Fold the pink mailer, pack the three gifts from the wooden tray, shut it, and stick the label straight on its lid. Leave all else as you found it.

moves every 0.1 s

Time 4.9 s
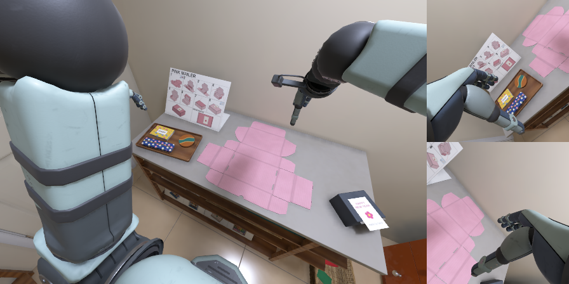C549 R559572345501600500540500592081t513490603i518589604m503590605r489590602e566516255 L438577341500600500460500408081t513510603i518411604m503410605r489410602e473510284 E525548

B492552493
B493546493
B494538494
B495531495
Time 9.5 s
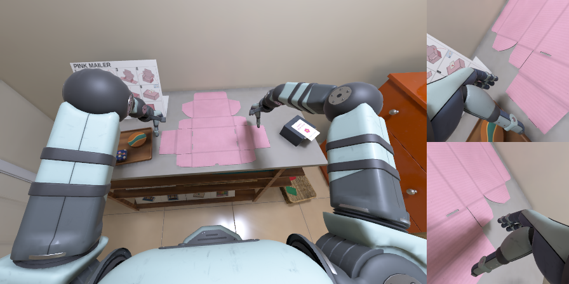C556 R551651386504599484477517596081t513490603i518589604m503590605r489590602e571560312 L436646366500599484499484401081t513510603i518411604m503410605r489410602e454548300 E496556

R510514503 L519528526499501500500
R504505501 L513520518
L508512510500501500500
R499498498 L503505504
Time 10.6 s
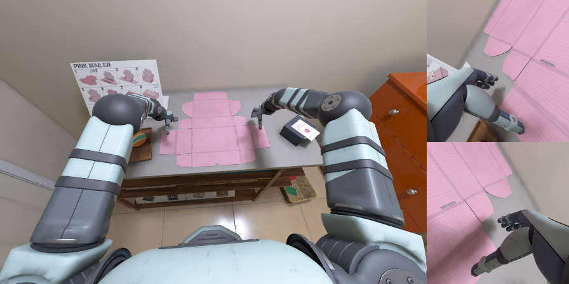C556 R554655388504599483476517596081t513490603i518589604m503590605r489590602e571564313 L442655376499598483497483402081t513510603i518411604m503410605r489410602e453561304 E496556

L500498498
hold
hold
R500503499 L499503498
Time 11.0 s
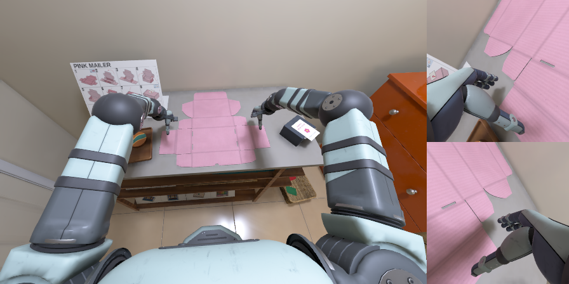C556 R554655388504599484476517596081t513490603i518589604m503590605r489590602e571564313 L443655376499599483497483402081t513510603i518411604m503410605r489410602e453561304 E496556

R500508499 L498508498
R500515498 L496515498
R500520498 L496521499
R500522498 L496523499
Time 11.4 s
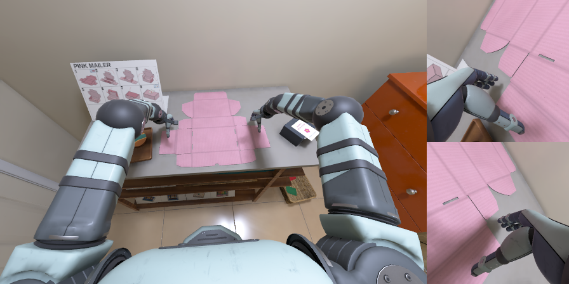C556 R554662388504599483476517596081t513490603i518589604m503590605r489590602e570568314 L441662376499598483497483402081t513510603i518411604m503410605r489410602e451566305 E496556

R500520499 L497521498
R500514499 L499514498
R500509498 L500509498
hold
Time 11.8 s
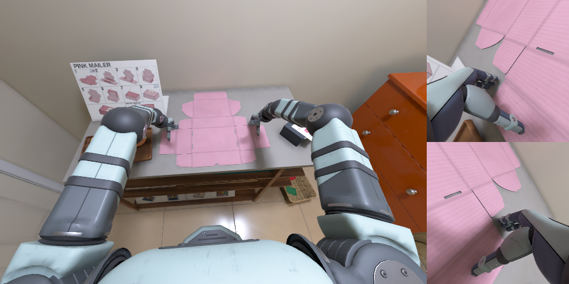C556 R554668388504599483476517596081t513490603i518589604m503590605r489590602e569574314 L441668376499598483497483402081t513510603i518411604m503410605r489410602e450572305 E496556

hold
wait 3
R499500498 L500500498
R499501498 L500501498
R499501498 L500502498
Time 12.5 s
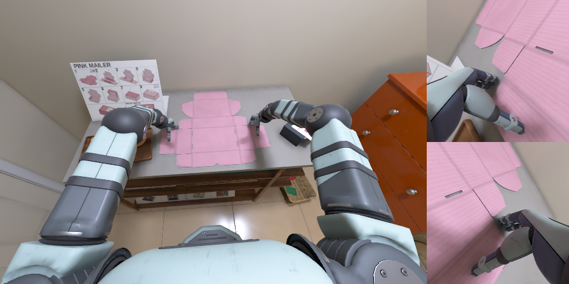C556 R554668388504599484476517596081t513490603i518589604m503590605r489590602e569575314 L441668376499598483497483402081t513510603i518411604m503410605r489410602e450572305 E496556

R500501499 L499502499
L499502499
R500501498
R500501498 L500501498
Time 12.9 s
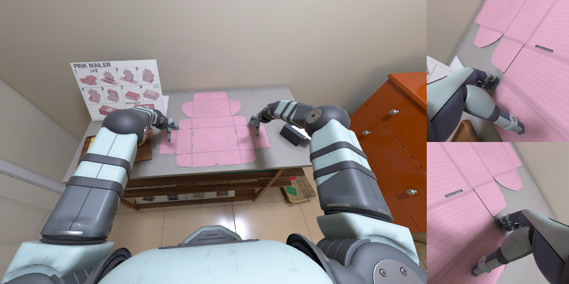C556 R554669388504599484476517596081t513490603i518589604m503590605r489590602e569576314 L441670376499598483497483402081t513510603i518411604m503410605r489410602e450573305 E496556

R500501498 L500501498
L500501498
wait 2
R499501498
L500501498
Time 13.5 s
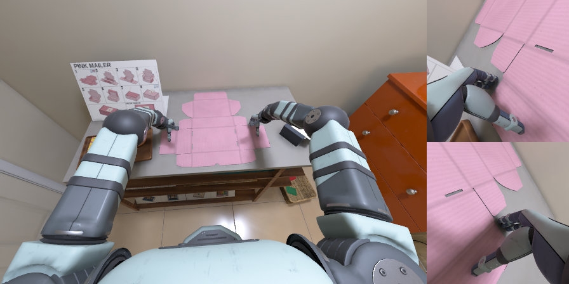C556 R554670388504599484476516596081t513490603i518589604m503589605r489590602e569576315 L441670376499599483497483401081t513510603i518411604m503410605r489410602e450574305 E496556

L500502498
R500501498
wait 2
R500502496 L500502497
R500502493 L500502493
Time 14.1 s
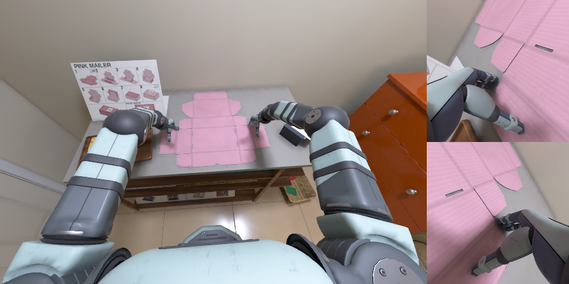C556 R554670388504599484476516596081t513490603i518589604m503590605r489590602e569576315 L441670376499599484497484401081t513510603i518411604m503410605r489410602e450574306 E496556

R501501486 L501502487
R501501479 L502502480
R502501474 L502501474m500504502
R502501472m500496501 L502501471m500505502
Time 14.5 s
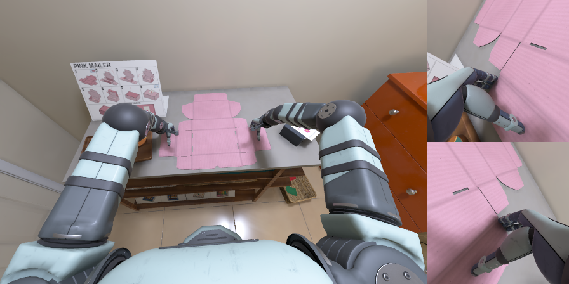C556 R555670380504599485476516596081t513490603i518590604m503592604r489590602e573571314 L442670368499599484497484401081t513510603i518410604m503407605r489410602e453568305 E496556

R502501471m500496502 L502502471
R502501471m500495502 L502502472m501506501
R502501472 L502502472
R502502472i500499500m501494501 L502502471i500501500m501506501
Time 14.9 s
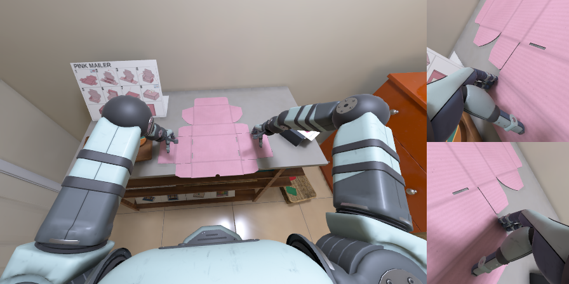C556 R556670370504599485476515596081t513490603i518589604m503592605r489590602e579565311 L443670358499599484497484401081t513510603i518411604m504409605r489410602e457562304 E496556

R502502471 L502502471m500506501
R502501471 L502502472
R502501471m500495501 L502502472
R502501472 L502502471498501500500m500505501
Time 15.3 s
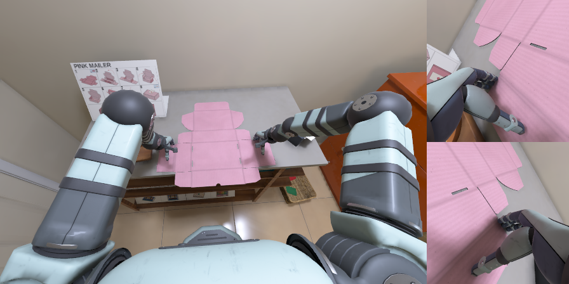C556 R557670361504599485476516596081t513490603i518589604m504590605r489590602e584561309 L444670349499599484497484401081t513511603i518411604m503410605r489410602e459558303 E496556

R502501473 L502502473
R502501475 L502502475
R501501480 L501502480
R501502486 L500502485
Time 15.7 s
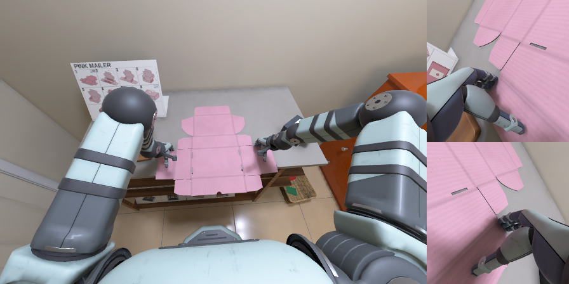C556 R558670351504599485476516596081t513490603i518589604m503589605r489590602e587559307 L445670340499599484496484401081t513510603i518411604m503411605r489410602e461556302 E496556

R500502491 L500502491
Lm500504502
Li500501500
Li500502500
Li500503501
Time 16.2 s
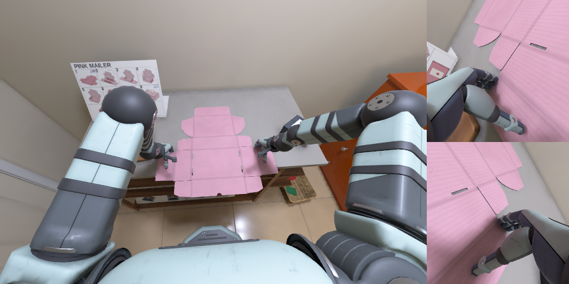C556 R558670350504599485476516596081t513490603i518589604m503589605r489590602e588558307 L445670339499599484496484401081t513511603i518413604m503411606r489410602e462555302 E496556

R500497497 L500498498i500500501
R500489497 L500491501i500498500e491490499
R496480492499498500500m501498500 L499478508499500499500m501503500e479478497
R489472481501493501500m500502499 L497463515500499497500m500498499e475469493
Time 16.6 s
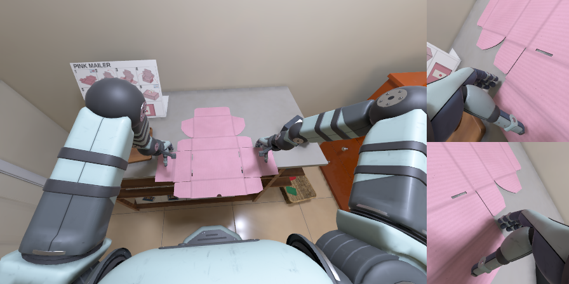C556 R557665347504599484474517595081t513490603i518589604m504586606r489590602e589555304 L445664340500599483496483402081t513511603i518411604m504415607r489410602e458551300 E496556

R482475469502487501500m500503499 L496462517501498493500m500496499e475474493
R478485460503483502500m500503499 L496473515501496487500m500496499
R476494456503481502500m500502500 L496487512501494483500m500498499
R474498455503480502500 L495494512501493481500
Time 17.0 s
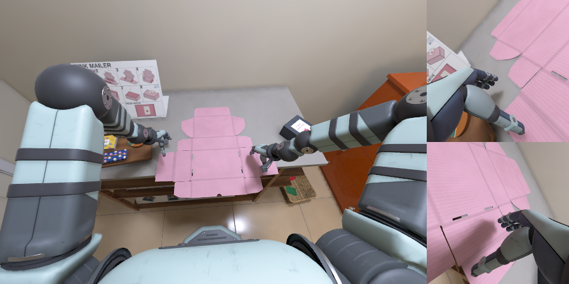C556 R549660332505599489451512586081t513489603i518589604m504589605r489590602e593549300 L444655347519597485500485401081t513511603i518411604m504411605r489410602e446544299 E496556

R473498456503480502500 L495495511501493481500
R472499455503480502500 L495495510502493481500
R470502456503481502500e505515503 L496494509502493482500
R467506458503481503500e500524508 L496495509502493482500
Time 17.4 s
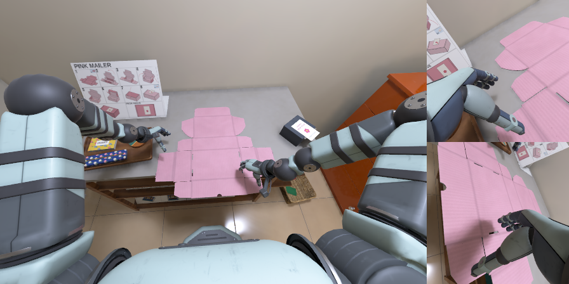C556 R539660316505600495431507572081t513489603i518589604m504590605r489590602e596552300 L443653351542590491505487401081t513511603i518411604m504411605r489410602e431548298 E496556

R466510462503482503500e495527513 L496495510501493481500
R467512467503484503500e487529516 L496496510502493481500
R471515473502487503500 L495496510501493482500
R477518479502490503500 L495496509501493482500
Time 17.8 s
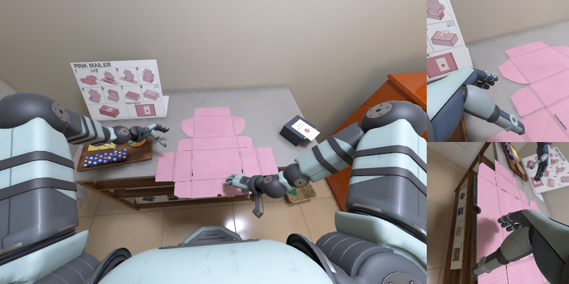C556 R525666300501600499415501552081t513489603i518589604m504590605r489590602e592564305 L442651356567574499512487402081t513511603i518411604m504410605r489410602e419555296 E496556

R486520488501494502500 L497496509499493482500
R495521494 L498497509497492482500
R499517498 L498498509494491484500
R501512499 L498500509491491486500
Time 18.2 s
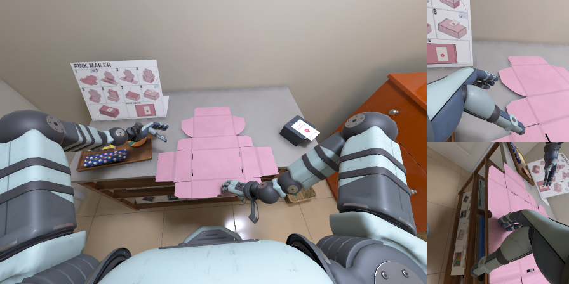C556 R522673298500600500413500549081t513489603i518589604m503590605r489590602e589574308 L442649361583556505520478404081t513511603i518411604m504410605r489410602e411564294 E496556

R501507499 L499500509489491487500
L499500508488491487500
L499500508488491487500
R500500499 L499501508488492487500
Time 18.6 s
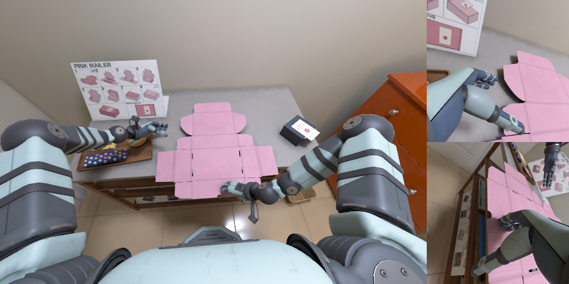C556 R522675298500600500413500549081t513489603i518589604m504590605r489590602e589576308 L441649364591542507525461411081t513511603i518411604m504410605r489410602e409570293 E496556

L499501507488492487500
L499500507488491487500
L499500508489491487500
L499500508489491487500
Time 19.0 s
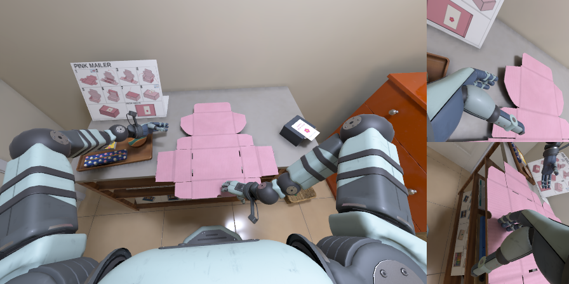C556 R522675298500600500413500549081t513489603i518589604m504590605r489590602e589576308 L441649368596523514525440424081t513511603i518411604m504410605r489410602e407576292 E496556

Rm499500500 L499501507488491487500
L500500507488492487500
L500500507488492487500
L500500507489491487500
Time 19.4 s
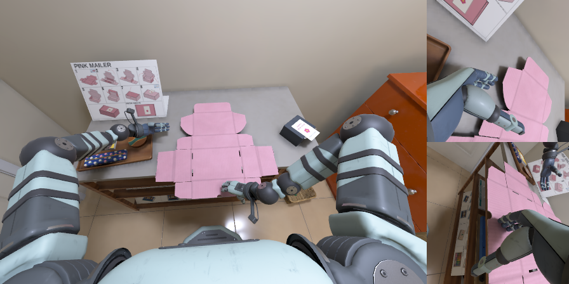C556 R522675298500600500413500549081t513489603i518589604m503590605r489590602e589576308 L441649372597509522521426437081t513511603i518411604m504410605r489410602e406582291 E496556

L500502507488491487500
Rm500499500 L500504507488491488500
L500505506488491489500
L501506506487490489500
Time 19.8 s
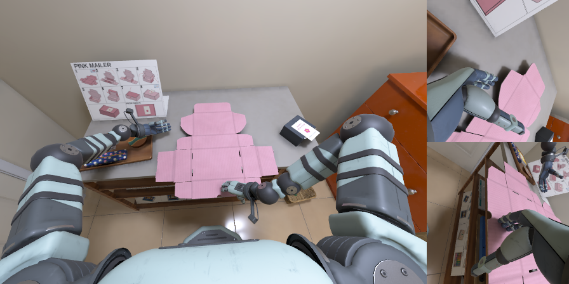C556 R522675298500600500413500549081t513489603i518589604m503590605r489590602e589576308 L440651376593495536513412455081t513511603i518411604m504410605r489410602e407588290 E496556

L501508505487490489500
L502508505487490490500
L502508505487490490500
L501507506487490489500
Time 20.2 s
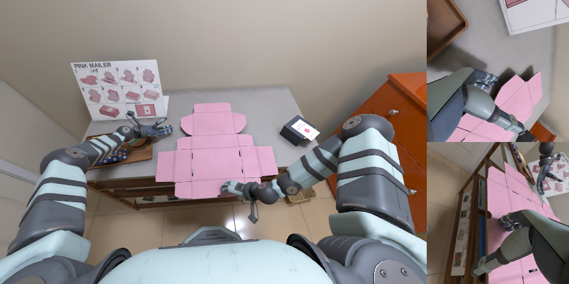C556 R522675298500600500413500549081t513489603i518589604m503590605r489590602e589576308 L440654379586489550503404474081t513511603i518411604m504410605r489410602e408593290 E496556

L501507505487491490500
L501506504488492491500
L501504503491493493500
L501503502494495495500
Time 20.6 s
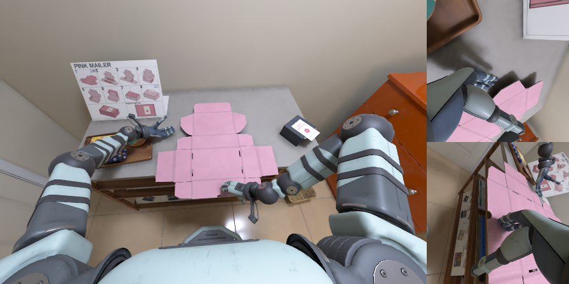C556 R522675298500600500413500549081t513489603i518589604m503590605r489590602e589576308 L440657382579487560494401487081t513511603i518411604m504410605r489410602e410597290 E496556

hold
L501500499499499499500
Rm500500501
hold
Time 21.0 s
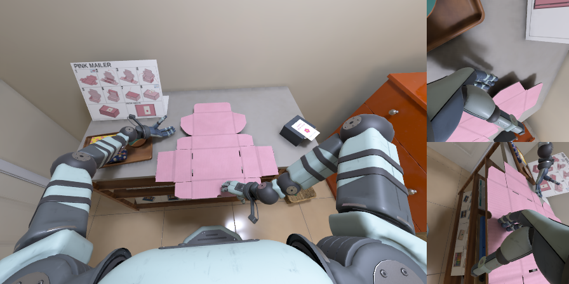C556 R522675298500600500413500549081t513489603i518589604m503590605r489590602e589576308 L440657382577487563491401490081t513511603i518411604m504410605r489410602e410598290 E496556

hold
hold
hold
L501498499
L502498499
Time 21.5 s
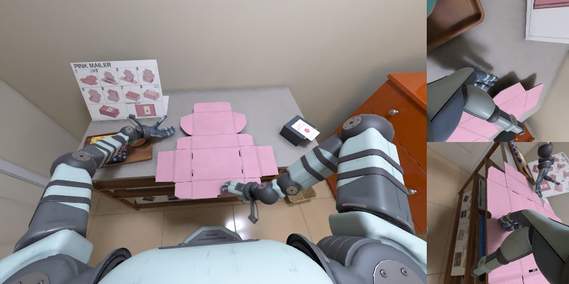C556 R522675298500600500413500549081t513489603i518589604m503590606r489590602e589576308 L440657382577487563492401490081t513511603i518411604m504410605r489410602e410598290 E496556

Rm500499500
hold
hold
R501501499
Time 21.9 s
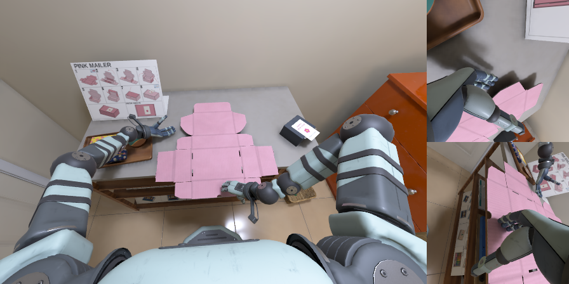C556 R522675298500600500413500549081t513489603i518589604m503590606r489590602e589576308 L440657382577487563492401490081t513511603i518411604m504410605r489410602e410597290 E496556

R501502499m500500499
hold
R500502499
R500502499m500499500
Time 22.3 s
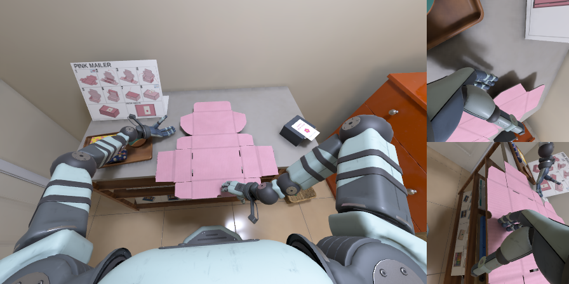C556 R522675298500600500413500549081t513489603i518589604m504590604r489590602e589576308 L440657382577487563492401490081t513511603i518411604m504410605r489410602e410597290 E496556

R500503499
Rm500499501
hold
hold
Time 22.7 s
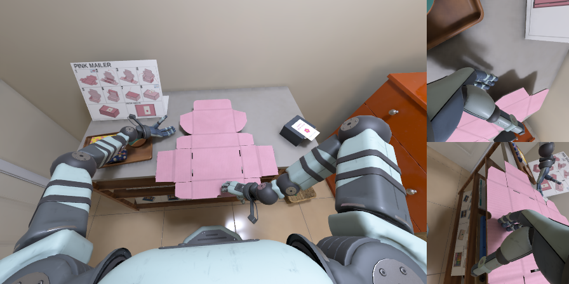C556 R522676299500600500413500550081t513489603i518589604m503590605r489590602e589577308 L440657382577487563492401490081t513511603i518411604m504410605r489410602e410597290 E496556

Rm500499501 L507500501
L514501503
L523502506
L528502508
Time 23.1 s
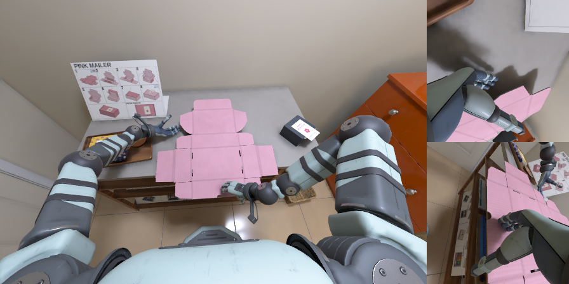C556 R522676299500600500413500549081t513489603i518589604m503590606r489590602e589577308 L445658384577487563492401490081t513511603i518411604m504410605r489410602e413598292 E496556

L530501508
R501499499m500499500 L529500506
R501492499 L523499503
R500483501 L515499501
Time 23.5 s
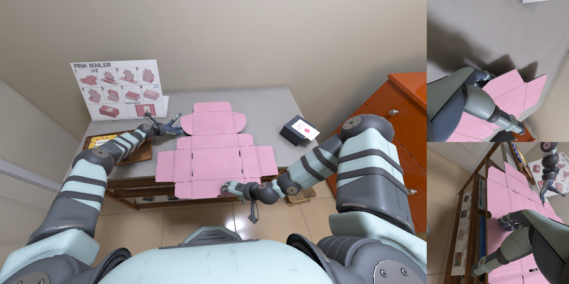C556 R522674298500600500413500549081t513489603i518589604m503589606r489590602e589576308 L457659388577487563492401490081t513511603i518411604m504410605r489410602e419600294 E496556

R496475512501499500500
R493473525501497500500
R489481539500496500500m500501500 L500498498
R487492550500495500500
